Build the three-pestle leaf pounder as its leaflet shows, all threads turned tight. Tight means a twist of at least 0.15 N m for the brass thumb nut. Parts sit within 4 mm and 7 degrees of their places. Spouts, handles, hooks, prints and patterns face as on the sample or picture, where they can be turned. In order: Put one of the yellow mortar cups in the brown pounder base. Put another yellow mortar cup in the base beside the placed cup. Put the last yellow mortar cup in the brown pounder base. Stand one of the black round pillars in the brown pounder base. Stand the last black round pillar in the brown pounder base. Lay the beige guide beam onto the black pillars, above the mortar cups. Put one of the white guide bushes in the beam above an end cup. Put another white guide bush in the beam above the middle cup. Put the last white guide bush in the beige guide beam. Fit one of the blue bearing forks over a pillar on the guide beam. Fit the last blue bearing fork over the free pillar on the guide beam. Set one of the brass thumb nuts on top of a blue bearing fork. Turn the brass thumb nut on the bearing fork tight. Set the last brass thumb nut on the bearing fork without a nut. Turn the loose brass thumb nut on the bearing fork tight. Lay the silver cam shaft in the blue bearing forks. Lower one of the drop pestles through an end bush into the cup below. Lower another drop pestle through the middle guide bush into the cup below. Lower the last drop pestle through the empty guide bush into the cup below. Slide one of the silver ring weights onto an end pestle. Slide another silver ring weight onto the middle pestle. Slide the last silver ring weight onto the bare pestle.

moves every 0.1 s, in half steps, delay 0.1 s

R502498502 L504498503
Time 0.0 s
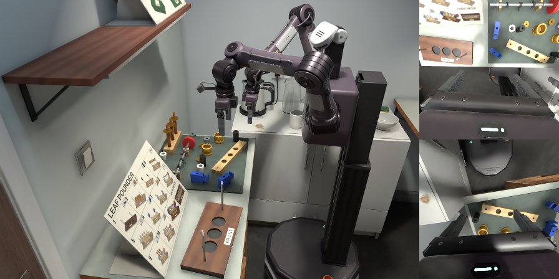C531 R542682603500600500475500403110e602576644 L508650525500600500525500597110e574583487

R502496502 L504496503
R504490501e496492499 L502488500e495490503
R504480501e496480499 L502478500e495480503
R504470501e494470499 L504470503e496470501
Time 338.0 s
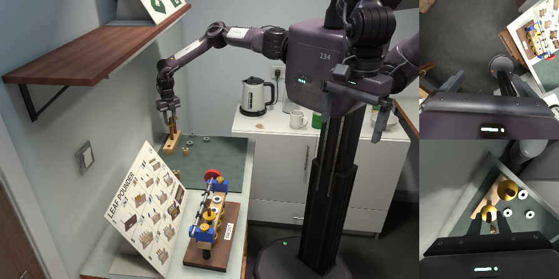C531 R441695621500600500585500552033e506587619 L571590408500600500438500578110e641523437

hold
hold
R502498498500500500475
hold
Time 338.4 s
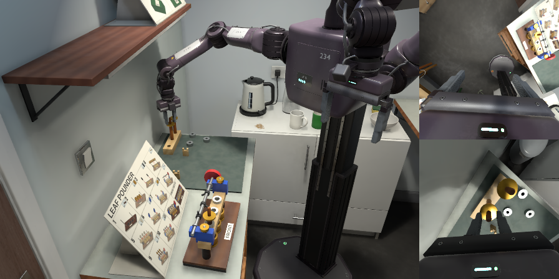C531 R442695620500600500585500552033e507587620 L571589408500600500438500578110e641523437

hold
hold
hold
hold
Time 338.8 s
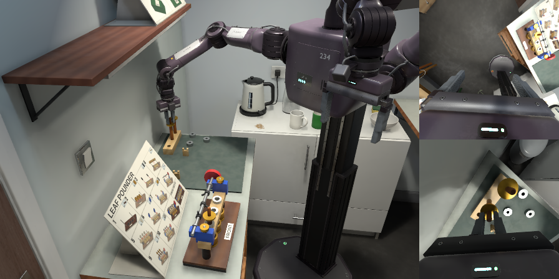C531 R441695620500600500585500552012e507587619 L571590408500600500438500578110e641523437

hold
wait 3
R504486501
R504472501
R504454501
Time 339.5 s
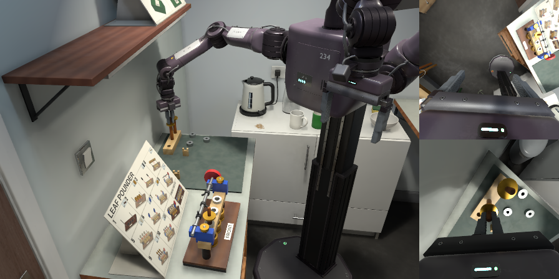C531 R441694620500600500585500552011e507587620 L570590408500600500438500578110e641523437

R505440497
R508424485
R514418468
R525438437
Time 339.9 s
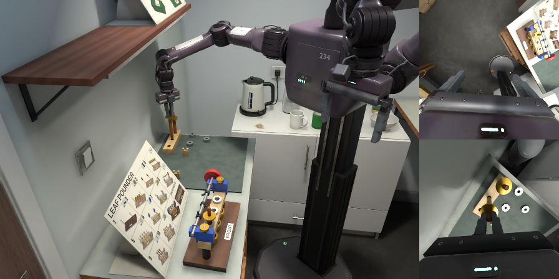C531 R442682619499600500585500552011e512586624 L571589408500600500438500578110e641523437

R534464410
R538480396
R539490394
R539496394
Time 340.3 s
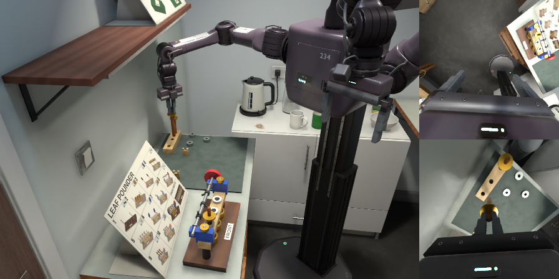C531 R448672602499600501585500552011e515587627 L571589408500600500438500578110e641523437

R539498394 L504498501
R540498396
R540498396
R539498394
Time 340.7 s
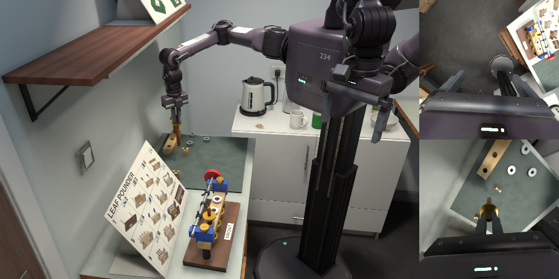C531 R456672578499600501585500552011e511586624 L571589408500600500438500578110e641522437

R538494396
R538478400e460482452
R535458406e460476452
R532440414e464474453
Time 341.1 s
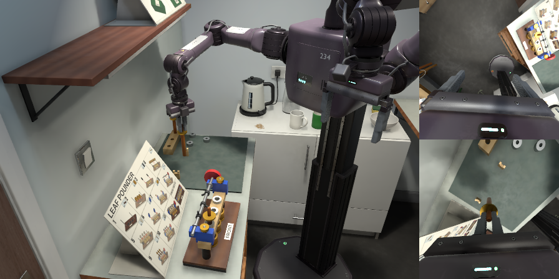C531 R464671556500600501585500552011e502583615 L570589408500600500438501578110e641522437

R533436418e465470447
R534450410e463456434
R536468400e462442420
R538480398e466448409
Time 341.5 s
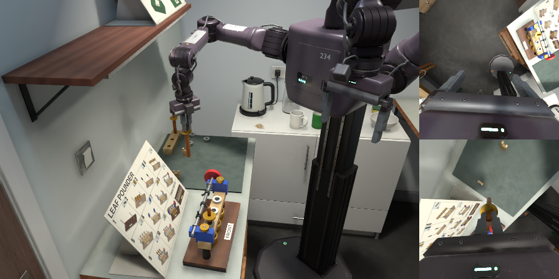C531 R471659536499600500585500552011e495576603 L571589408500600499438501578110e641522437

R538482396e473450403
R538484396e479460400
R538484398e485472399
R540484398e489484400
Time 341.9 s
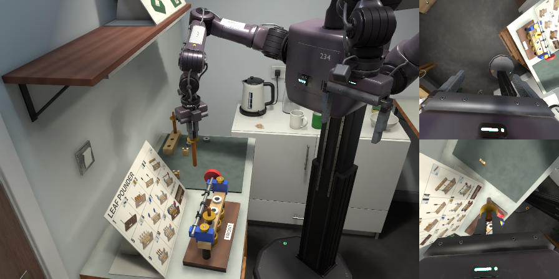C531 R478655513499600501585500552011e489565583 L571590407500600500438500578110e641522437

R538486398e500476395
R538494398e511472388
R536500398e515488393
R536506402e516506399
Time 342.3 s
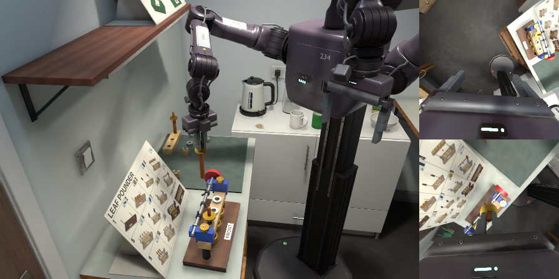C531 R486653490500600501585500552011e489559560 L571589407500600500438500578110e642523437

R535508408e521510406
R528514425
R522520444
R514524468
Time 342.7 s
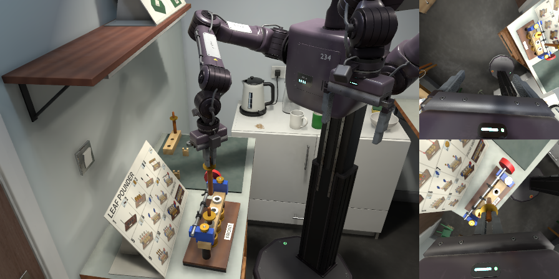C531 R494655469500600501585500552011e493561540 L571590407500600500438500578110e642522437

R508526487
R502520498
R500512502
R500506502
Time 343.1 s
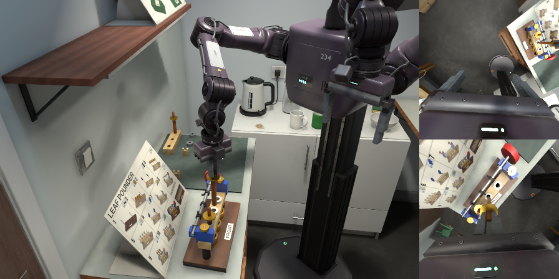C531 R496661464500600501585500552011e495565534 L571589407500600500438500578110e642522437

hold
R501498504
hold
hold
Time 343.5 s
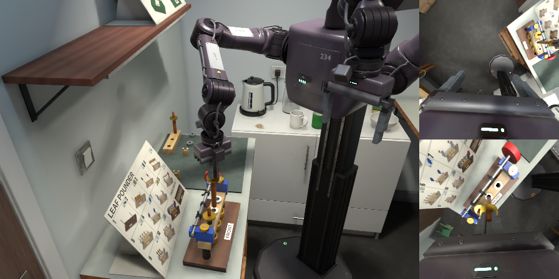C531 R496662464500600501585500552011e495565533 L571590407500600500438500578110e642522437

hold
R499498506
R497500508
hold
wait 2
